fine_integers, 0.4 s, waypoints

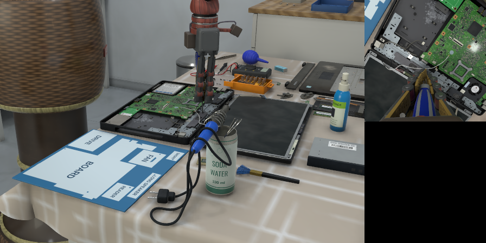R 495 -347 70, 0 0 -100, -21 98 0, 11. Base. Camera 416 -1443 457, 2 92 -39, 100 -2 1
49493,-34740,6977,3360,-31200,30,1063,0,0,0

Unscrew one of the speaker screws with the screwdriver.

49461,-34927,6830,17173,-26285,-74,137,0,-11,0
